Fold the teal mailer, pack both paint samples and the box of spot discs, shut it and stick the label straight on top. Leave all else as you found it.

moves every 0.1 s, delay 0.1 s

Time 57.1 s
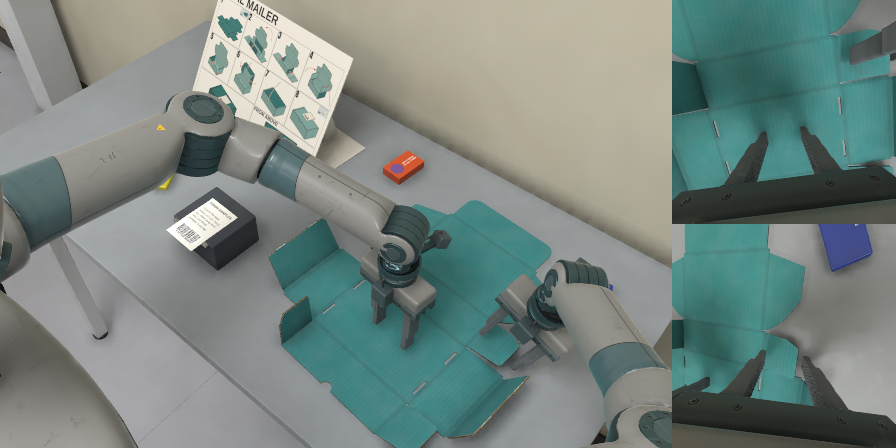C549 R568758405481596522564529429066e572659312 L520761415500600500567500426059e443663438

R500500499500500500500
L499499501
L498498501
L498498500
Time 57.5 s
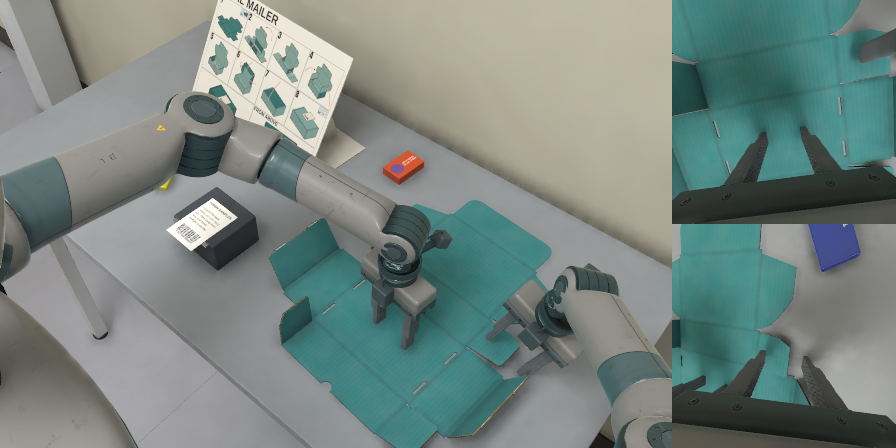C549 R569758403480596522564530429066e573660310 L520761416500600500567500426060e443663438

hold
R498498500 L499500499
L499502500
R494499504500499500500 L499505500
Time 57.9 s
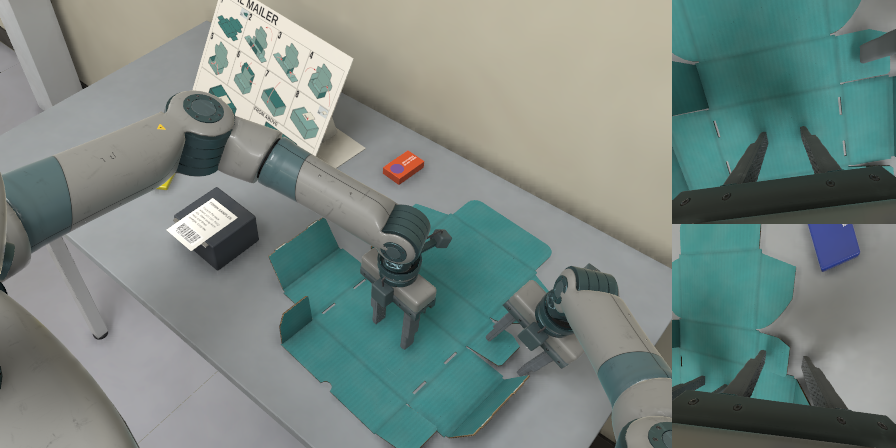C549 R569758403480596522564529429066e573660310 L520761416500600500567500426060e443663438

R487500512501496501500 L498506500
R483498517501495501500 L498507500
R484493517e493500518
R487487513e496494514
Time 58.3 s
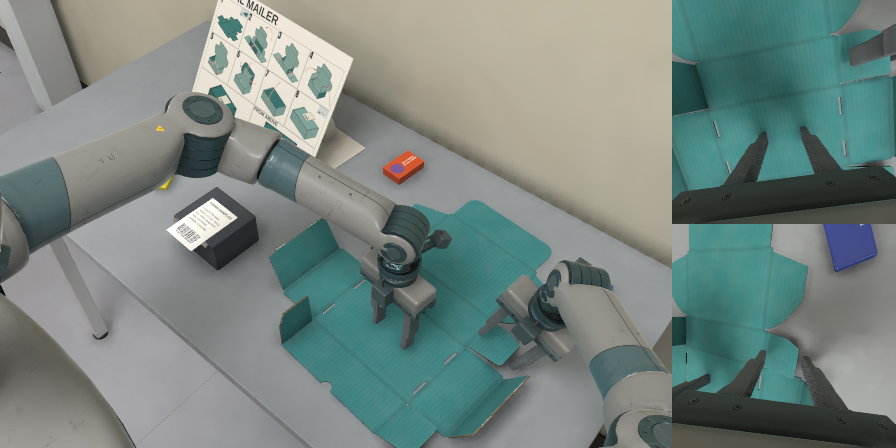C549 R565758407479595522566531432066e571660313 L520761416500600500567500426060e443663438

R491481509e499489509
R489479510e499490508
R488479511e499490508
R484482515501500501500
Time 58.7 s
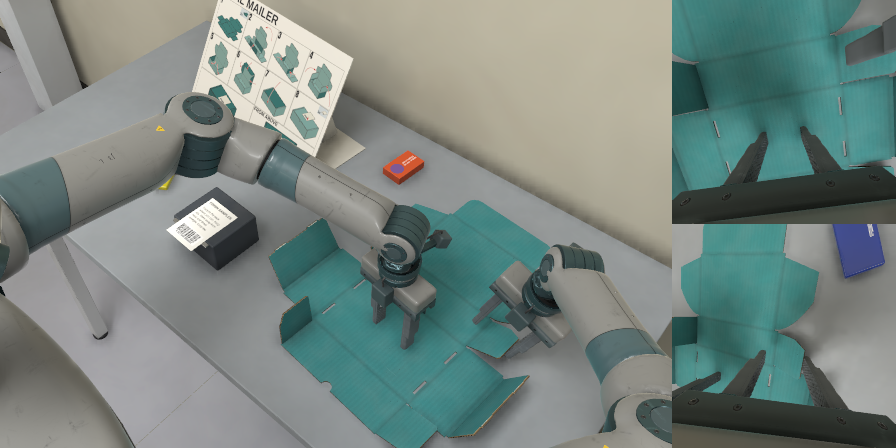C549 R563752409479595522567530432066e571657315 L520761416500600500567500426060e443663438

R480487519501500502500
R476492524503500503488
R473497528504500504500
R472505528505500505482
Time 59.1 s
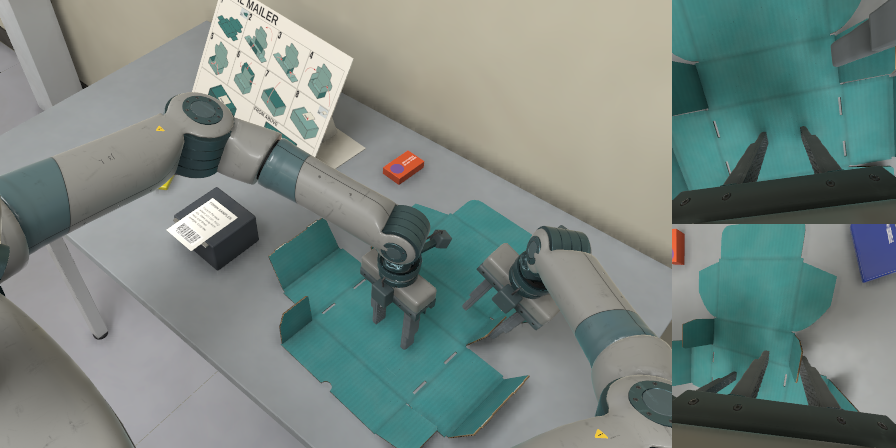C549 R557748416477595523566532433054e570655319 L520761416500600500567500426060e443663438

R474513526506500506500
R479520522506500506494e488523512
R484525515506500505500
R490522510
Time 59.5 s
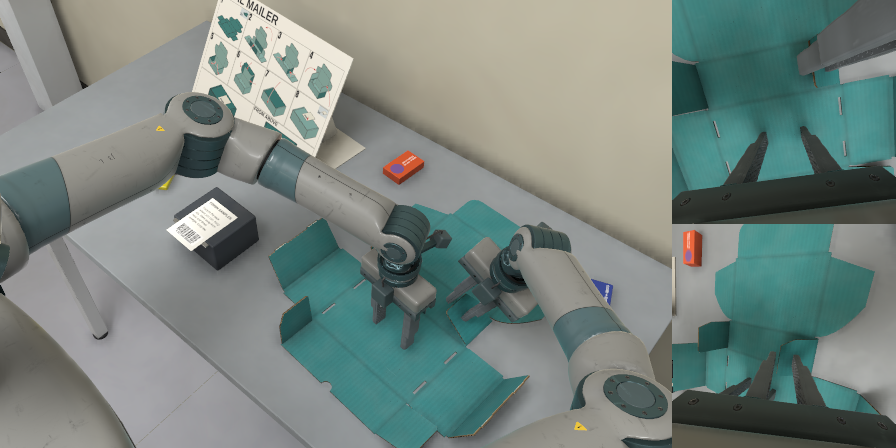C549 R549752424471591529564540435030e566661324 L520761416500600500567500426060e443663438

R494515505
R499498500500500500500
R504478495499500499500
R509459490497500497500
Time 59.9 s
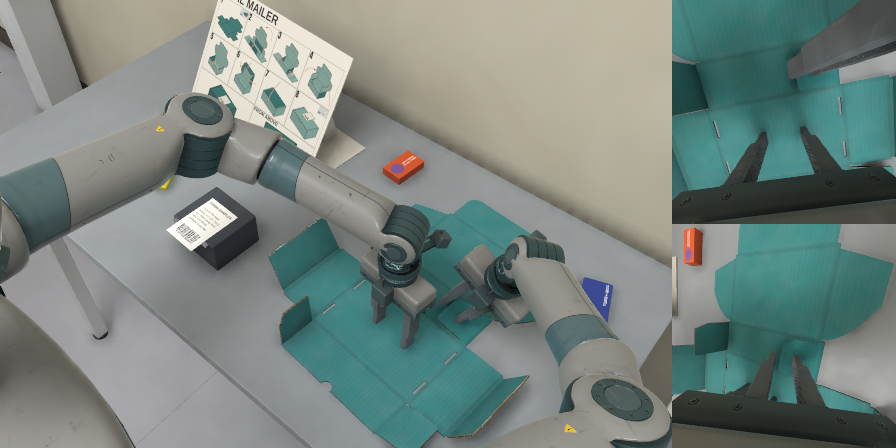C549 R547756425470590531563543436030e565665325 L520761416500600500567500426060e443663438

R514443485495500495500e513458493
R509445475494500494503e515455486
R498460461495500495500e518461473
R484481446496500497507
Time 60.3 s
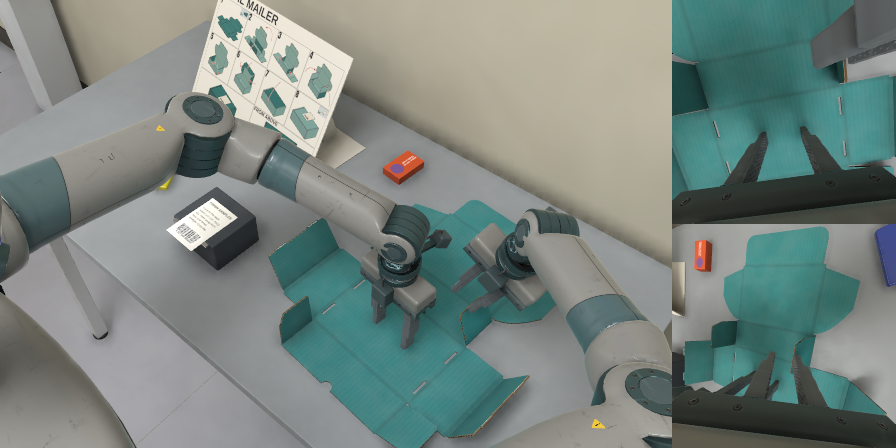C549 R551740420475593526565536434033e569654321 L520761416500600500567500426060e443663438

R475497437497500498500
R469505433498500499507
R466510432e513496455
R464511431498499500507
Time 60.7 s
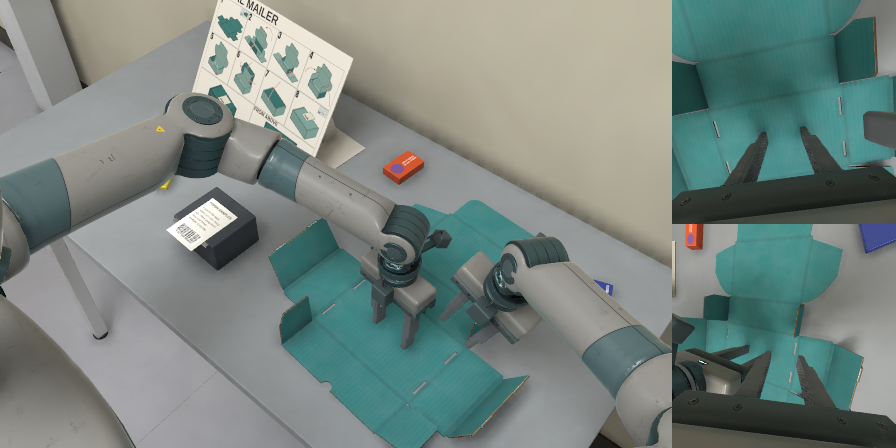C549 R544738400478595524566533433047e576647307 L520761416500600500567500426060e443663438

R464512431
R465512433498499500512
R468511438
R474509452e503504471
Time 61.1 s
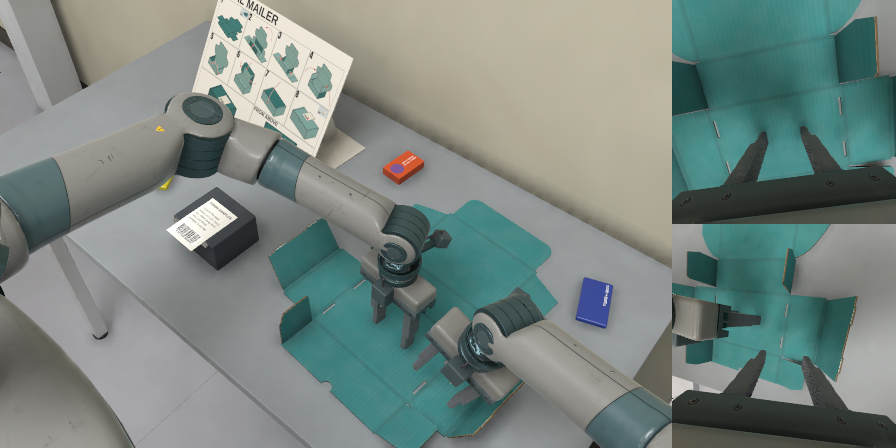C549 R533742378479595523567531433066e579646292 L520761416500600500567500426060e443663438

R484505471
hold
hold
R499500500499500500500
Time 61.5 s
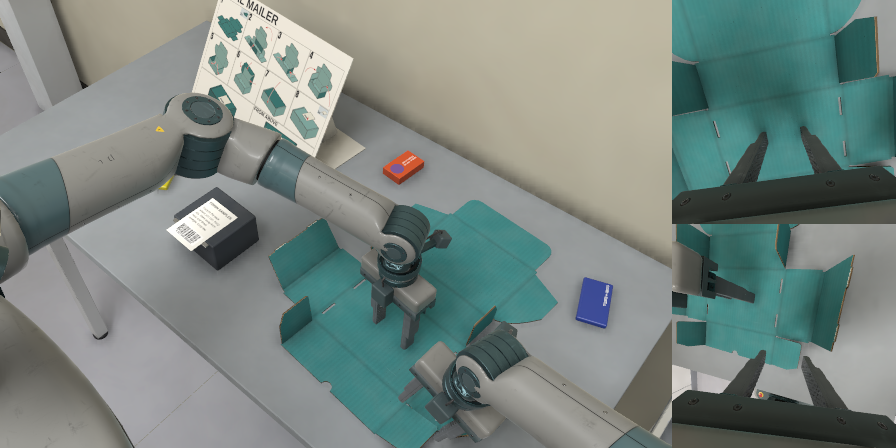C549 R528744368478595523567531433066e580647284 L520761416500600500567500426060e443663438

hold
hold
R498515501
R498529502
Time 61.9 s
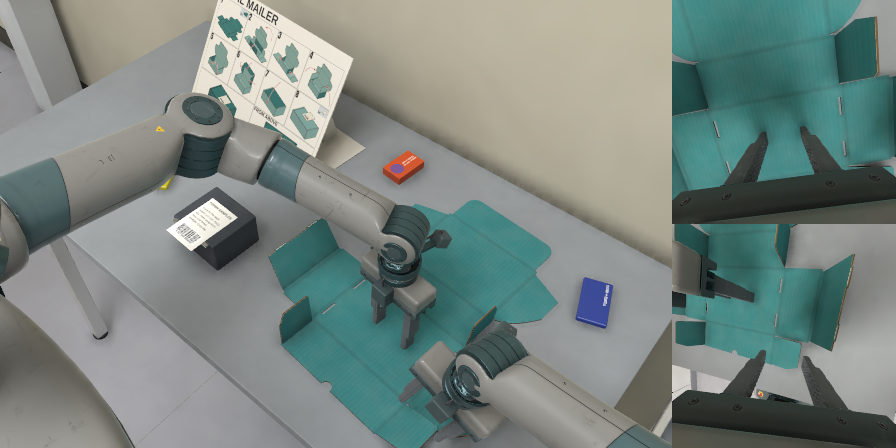C549 R528744368479595522567531432066e580647284 L520761416500600500567500426060e443663438

R495539503
R494536506
R491523509
R489508511
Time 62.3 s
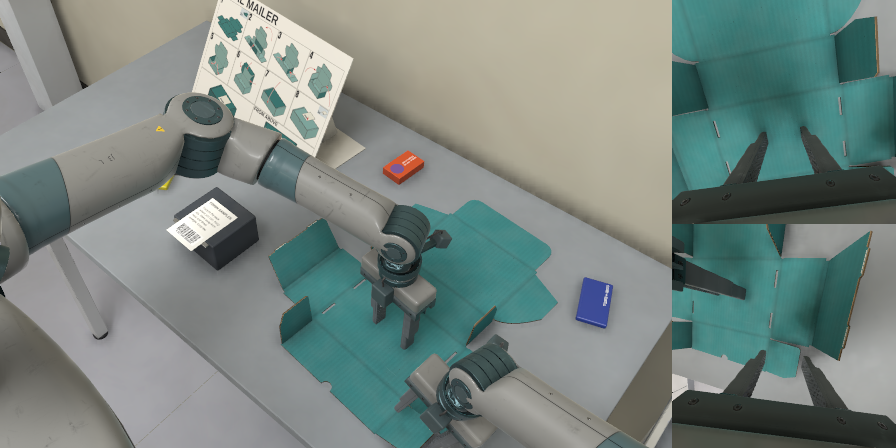C549 R527755369478595522567531432066e579654287 L520761416500600500567500426060e443663438

R489493511
R489485509e500492511
R488480511e500489512
R487480513
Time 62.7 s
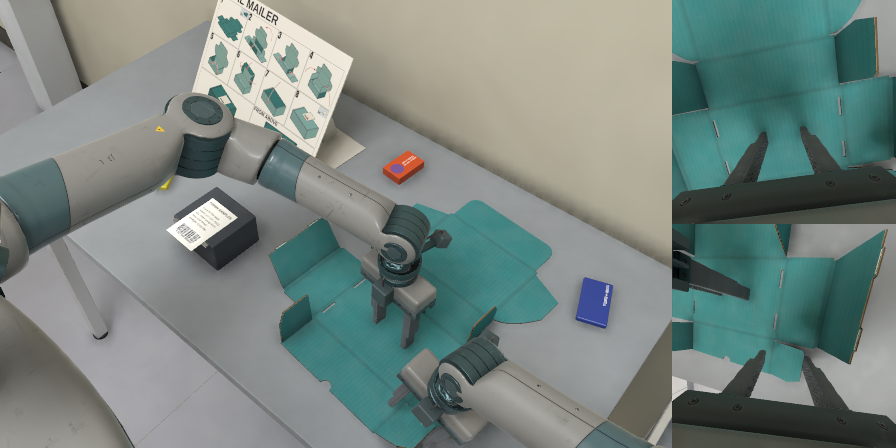C549 R525755371479595521567530432067e578655291 L520761416500600500567500426060e443663438

R483483518502500502500
R478487522502500502487 L498507499
R474492525504500504500
R472498527505499505469
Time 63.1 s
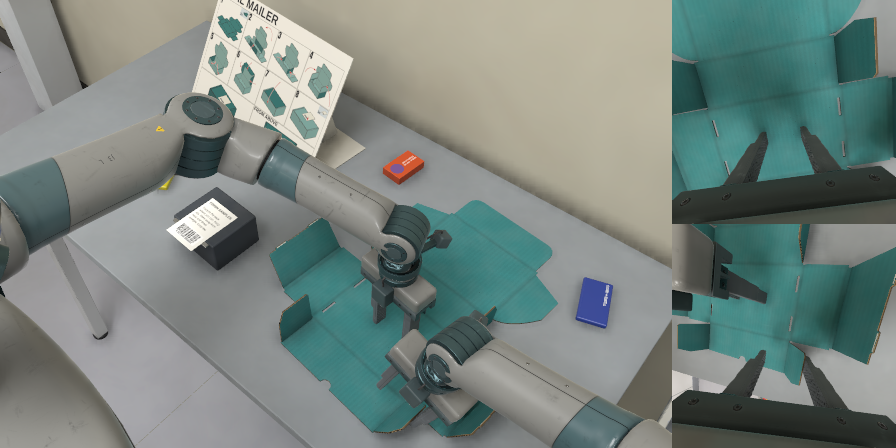C549 R519749377478595523566532432054e578652296 L520761416500600500567500425060e443663438

R474507526506499506500
R477516524506500506495e493520515
R482523518505500505500
R487524513505500504500
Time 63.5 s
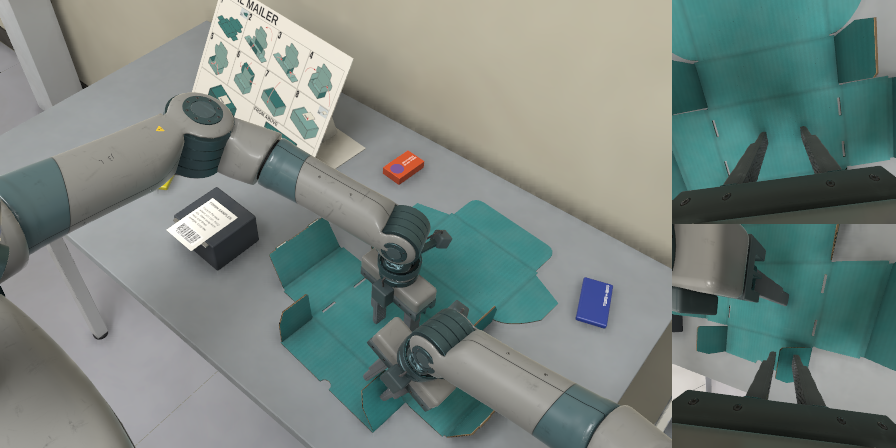C549 R511751385472592528565540435030e576657302 L520761416500600500567500425060e443663438

R492519507
R497508502
R502488497499500499500
R506469493497500498500
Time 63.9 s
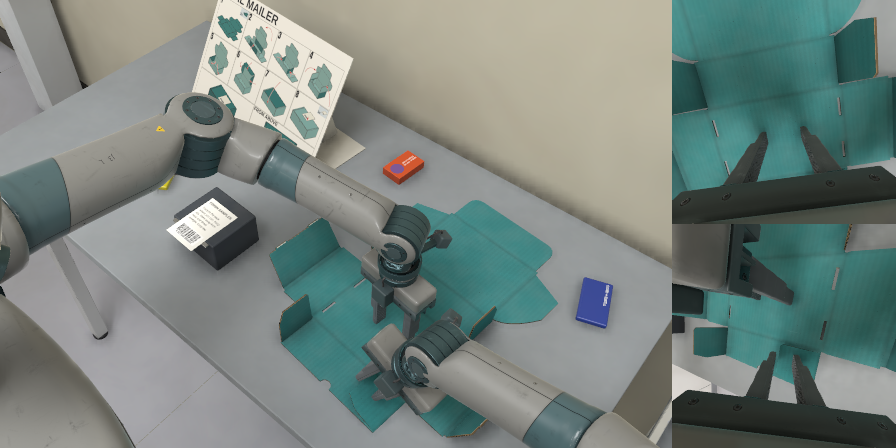C549 R509757387469590531564543436030e574662303 L520761416500600500567500425060e443663438

R511450488495500496500e509460495
R513442482495500494503e509455492 L497505500
R506455469497500490500e508462488 L492492500503499497500
R496475456499501486485 L486479502507498493512
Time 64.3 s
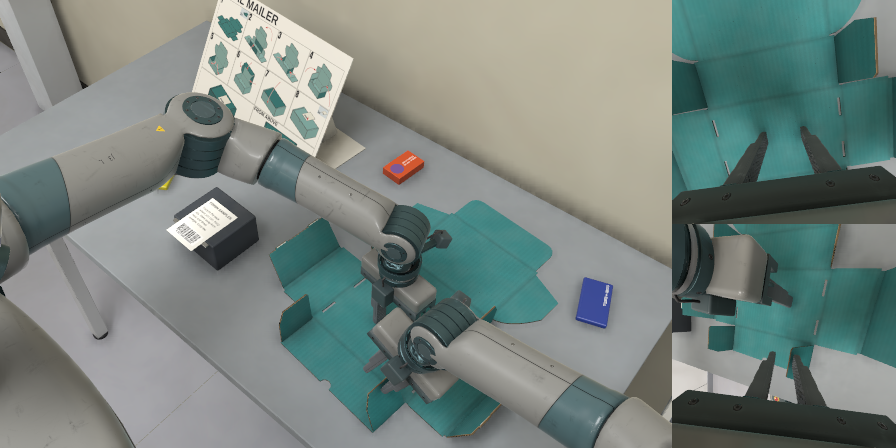C549 R513742383474593527565538434033e577653301 L520761416500600500567500425060e443663438

R486496449502501485500 L475475505513496485500
R481506451504501485478 L466477507518495480537
R484508463504500489500 L467487505516496481500
R490505480
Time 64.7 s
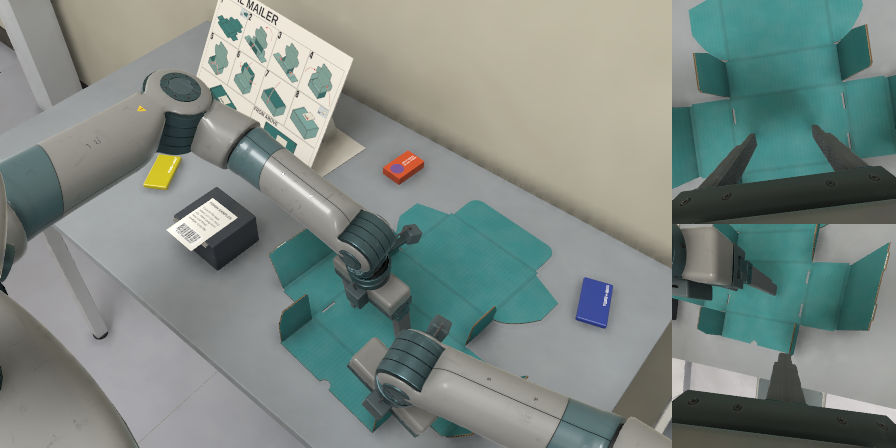C549 R509740368489595530570528435000e578650296 L512754417515598516570501428108e434658445

hold
hold
L499500500
hold
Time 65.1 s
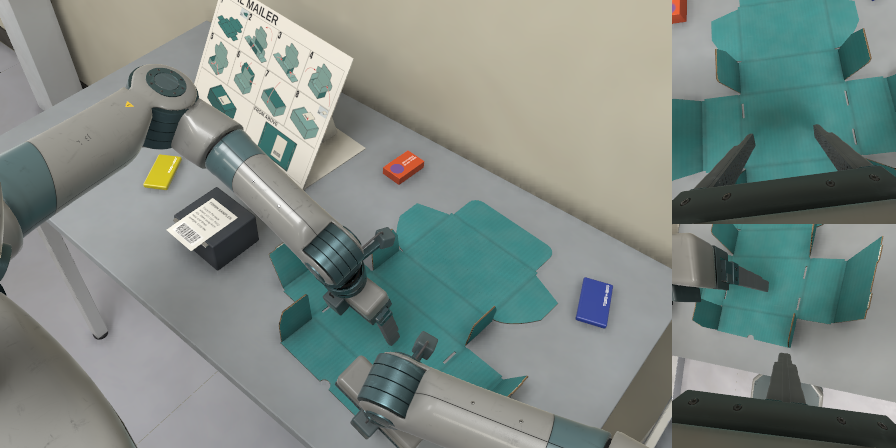C549 R508741365493595531571527435000e578653295 L509754418522595521571500429108e429658448

hold
hold
hold
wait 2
R497512500500501500500 L499505500
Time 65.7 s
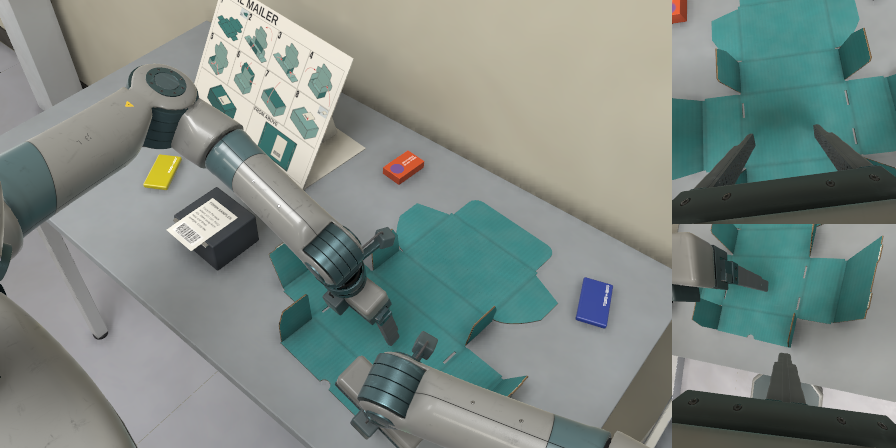C549 R508741365493595531571527435000e578653295 L509753418522595521571500429108e429658448

R497524501 L499510500e502505498
R496535501 L498515501500501500500
R497536502500501500500e494525504 L498516502
R499527503e496517503 L499515501
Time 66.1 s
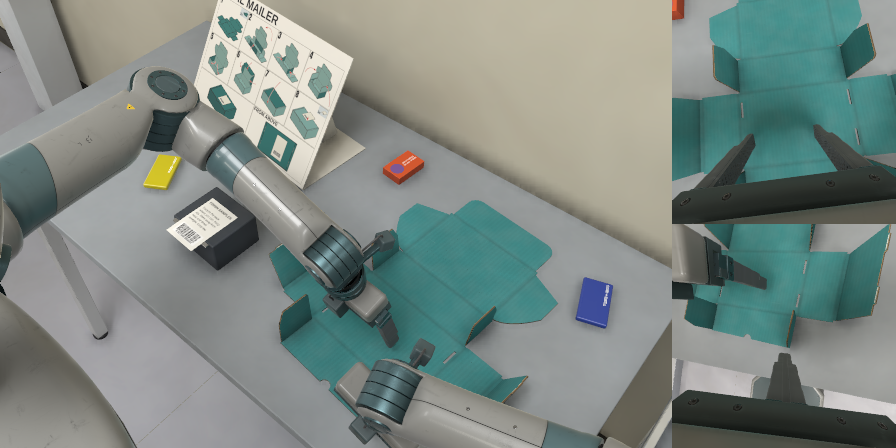C549 R508747365493595531571527434000e577658296 L509756418522595521571500429108e429659447

R502513505e498506503 L499514500
R508495509e501492502 L499512500
R513483513e504481502 L499512500
R519475518e505473502 L499513500
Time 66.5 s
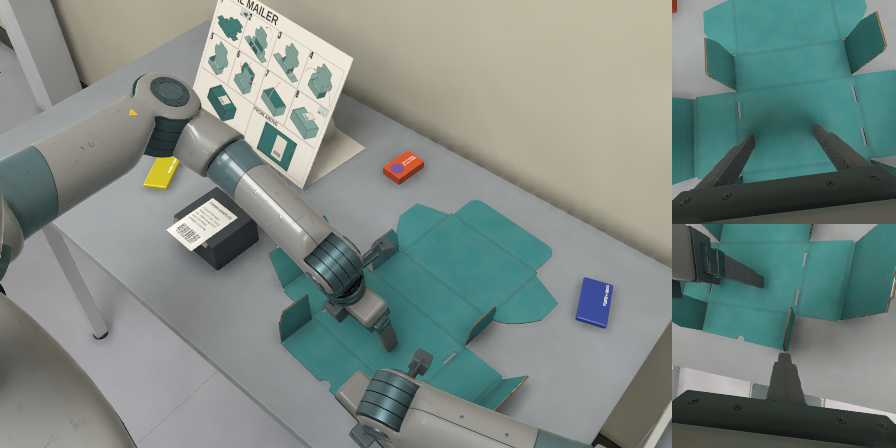C549 R508753366493595531570527434000e576662296 L509760418522595521570500429108e429661447

R523474522
R527476526 L498513500500501500500
R528481527
R531487529
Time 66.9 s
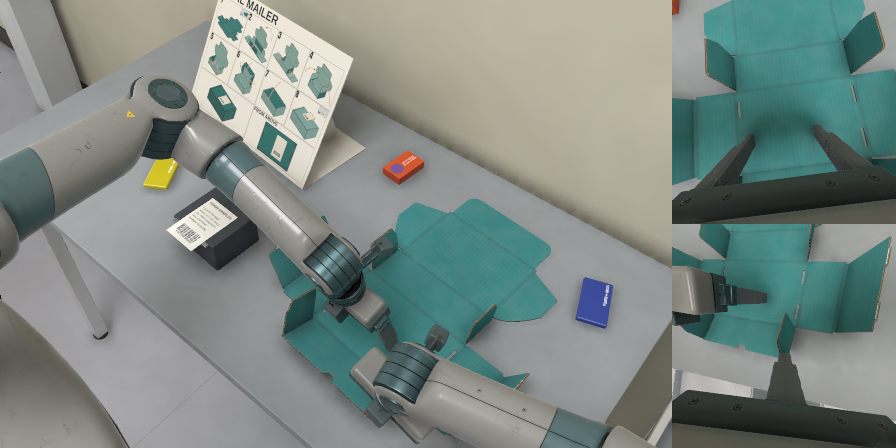C549 R514745372492595531570527434000e578653297 L509760418522595522571500429107e429662446

R532493529e500486507
R532500528e500490507
R530506526500501499500e499496508
R526511523e498499510
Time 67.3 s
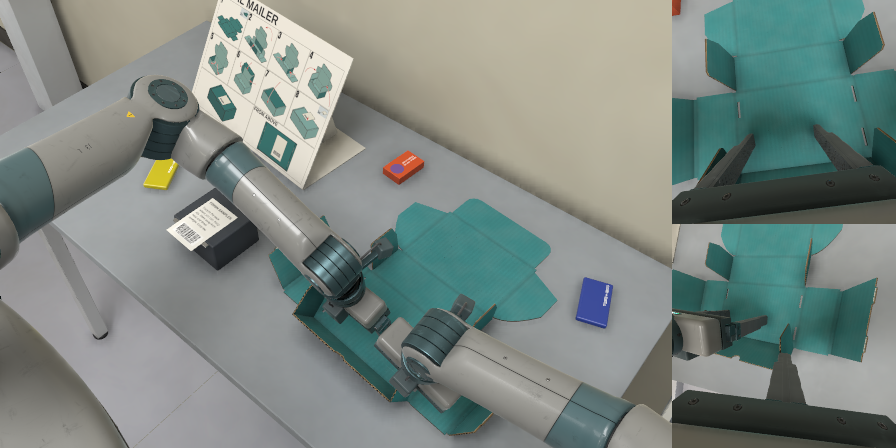C549 R523741381492595531570528435000e578648298 L509760418523595523571500429107e429662446

R523511520e498502509
R524498520498501498500e498492512
R527483523496501497500
R536476534496501496500
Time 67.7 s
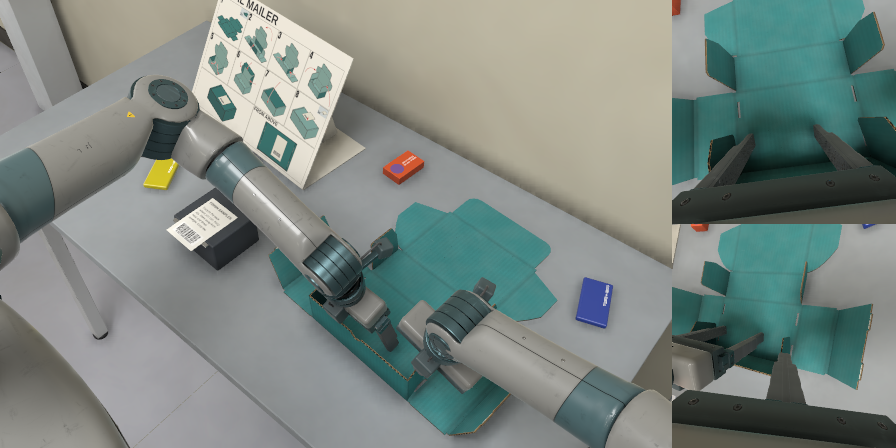C549 R531742388492595531570528434000e578647301 L509760418523595523571500429107e429662446

R546478544496501495500
R554489552496501495500e489489537
R559497556496501496500e485498544
R561501558496501496500e482505546
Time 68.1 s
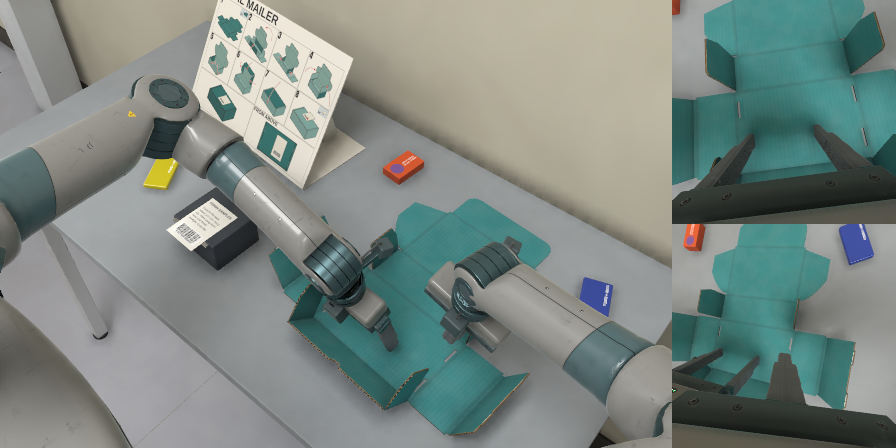C549 R544736401497596527570521432000e575641309 L509760418522595522571500429107e429662446

R560505557497501496500e478510550
R551516548497501496500e476519547
R539527536
R523540521
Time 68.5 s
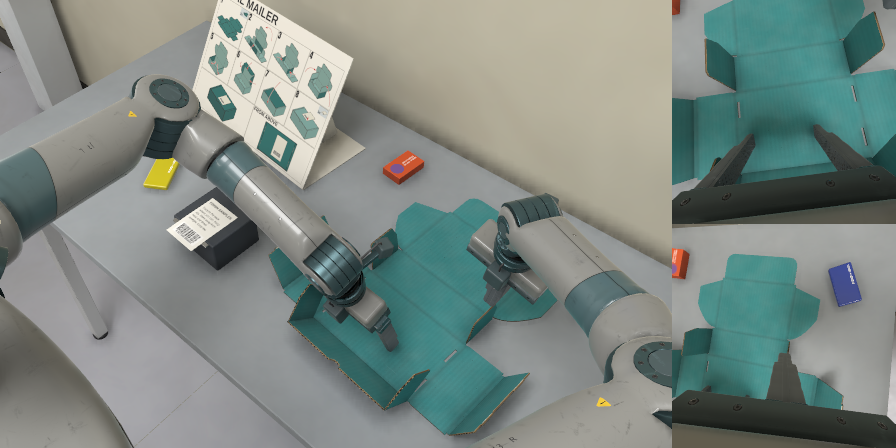C549 R561737417500597523571516431000e569643324 L509760418522595522571500429107e429662446

R510545509
R498532498500501498500
R489513489
R483493485499500498500e507487492
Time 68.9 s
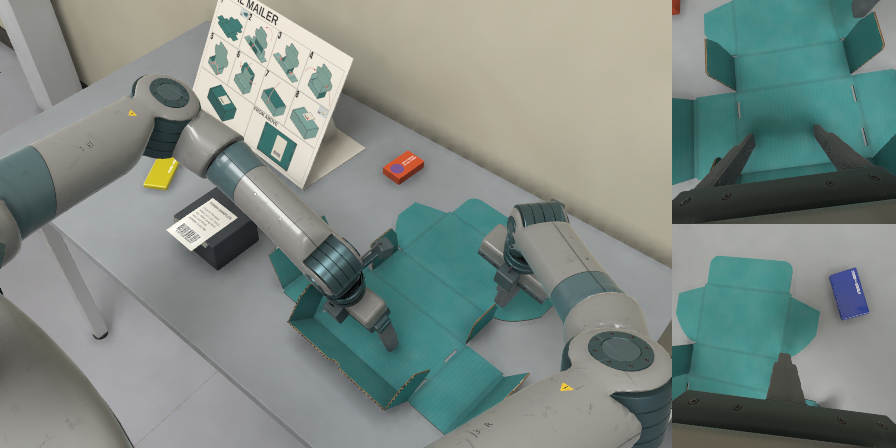C549 R568750424502598521570514430000e564653331 L509760418522595522571500429107e429662446

R480483481499500498500
R476483478498500499500
R474483476497500499500
R472486474496500500500
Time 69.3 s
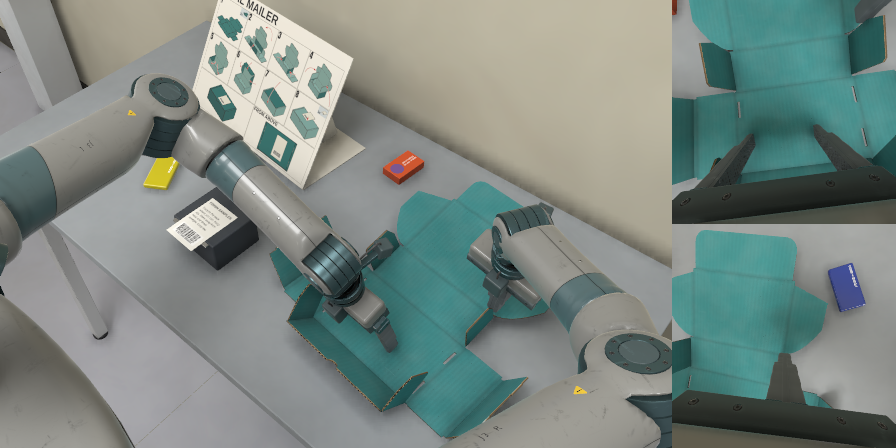C549 R564746420506597522570512430000e567647327 L509760418523595522569500428107e429662447

R471491473496500500500
R470497472496500500500
R470502472e504494492
R472508474497501500500e502497496
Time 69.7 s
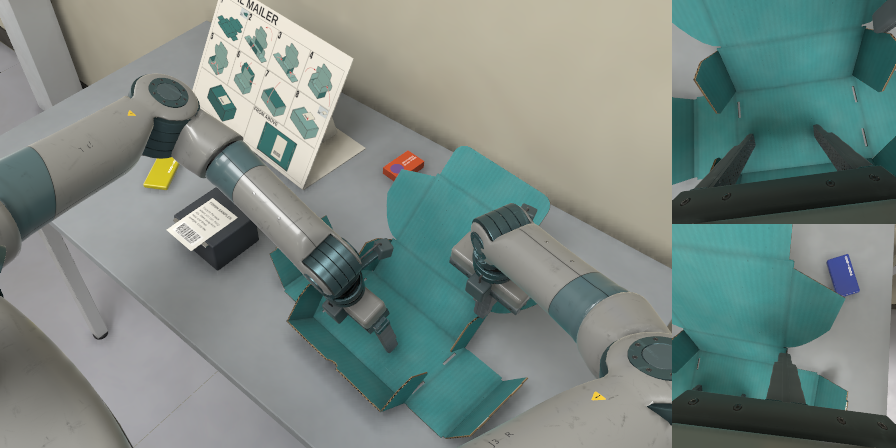C549 R556740413507598520570509430000e570642323 L509760418523595522569500428107e429662447

R475512477497501500500
R478516480497501500500
R482517484497500499500
R488515489
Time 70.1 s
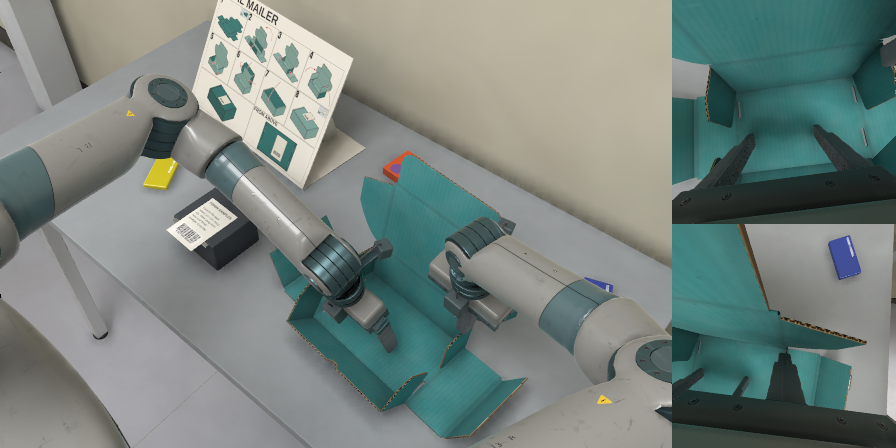C549 R548741405509598518570507429000e570641321 L509760418523595522569500428107e429662446

hold
R495511495498500501500
hold
hold
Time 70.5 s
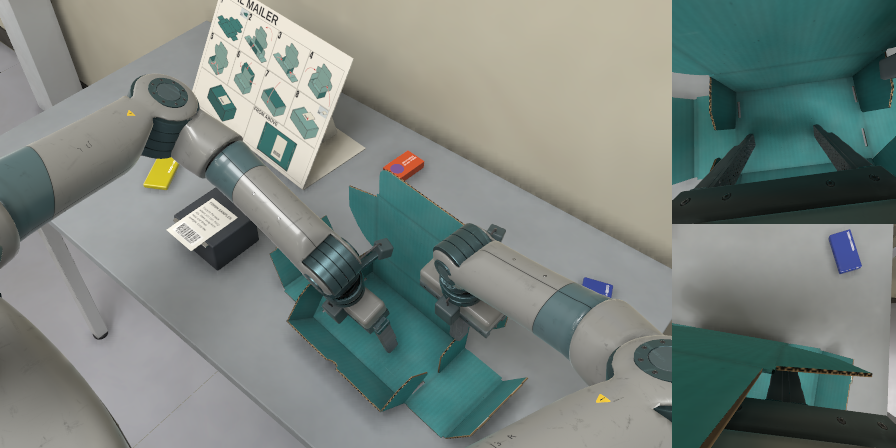C549 R546742404511598517570505429000e570641322 L509760418523595522569500428107e429661446

hold
L497491498500505502500
L495468495500511505500
R495511495 L493442492500518507500e501452509
L493424492501523508497e501438509
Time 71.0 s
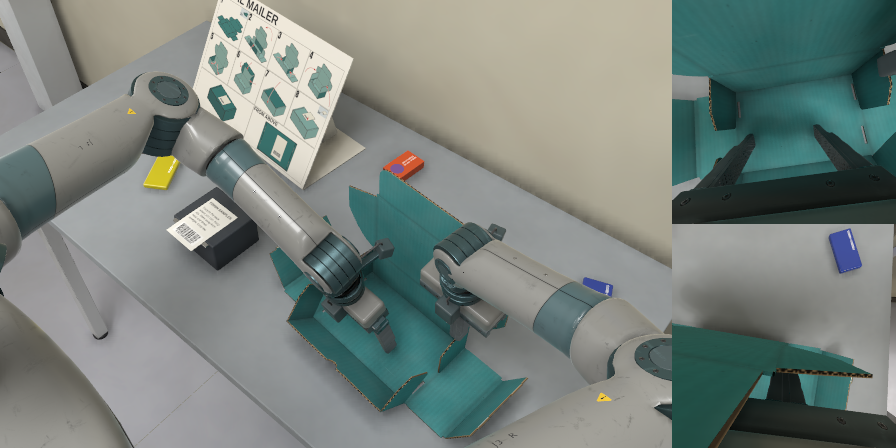C549 R546743404510598517570505429000e570641322 L508758418521595521566501425108e429660447

L488432496502530509500e495441509
L484449503503536509500e489451509
L479469510504540509500
L478483515505542509500
